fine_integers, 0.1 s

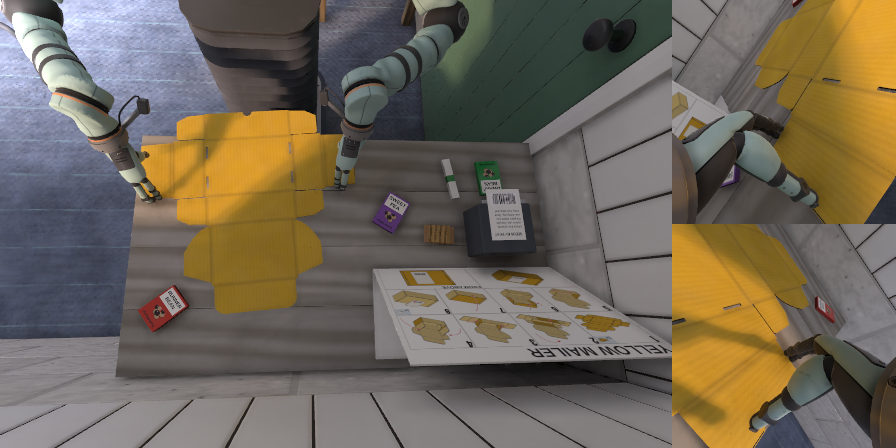R 495 -216 779, -14 -4 -99, 95 26 -15, 81, tips 13 -10 103, 18 89 104, 3 90 105. L 459 214 779, -15 3 -99, -97 17 15, 81, tips 13 10 103, 18 -90 104, 4 -87 106. Base. Camera 751 142 1500, -20 7 -98, 1 100 7
49519,-21631,77943,-18507,-24206,1786,8060,1268,-1048,10325,1762,8903,10425,331,8974,10548,45931,21396,77946,19570,-23306,-1827,8060,1268,1047,10325,1778,-8971,10400,398,-8727,10564,0,0,0

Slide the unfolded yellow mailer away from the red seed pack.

46572,-22049,77554,-18378,-24060,2076,8060,1258,-1031,10331,1785,8895,10429,364,8420,10674,44617,21493,77501,19038,-23498,-2117,8060,1270,1025,10334,1784,-8896,10429,439,-8023,10702,0,-3,0
